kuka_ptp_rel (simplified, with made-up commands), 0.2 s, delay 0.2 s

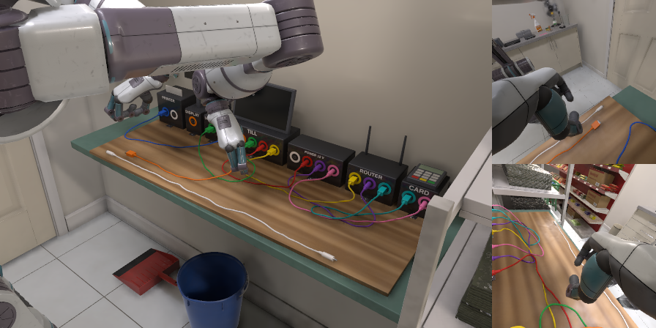R joints 98 23 -120 94 -88 100 33, 589 -160 92, 18 -21 -96, -73 -69 1, 13, tips 24 34 133, 26 82 135, 9 54 93. L joints 103 34 -118 105 -72 101 60, 500 214 167, 7 32 -94, 97 -25 -2, 15, tips 24 -33 133, 26 -83 135, 9 -54 93. Torso joints 557. Base. Camera -223 -839 730, 66 55 -51, 64 -77 0

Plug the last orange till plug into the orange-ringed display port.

R: PTP_REL {A1 0.10, A2 5.71, A3 0.03, A4 1.67, A5 1.13, A6 -0.91, A7 2.86}
R: GRIP(13.1)
L: PTP_REL {A1 -2.79, A2 -1.79, A3 0.74, A4 -5.10, A5 1.91, A6 -2.34, A7 3.48}
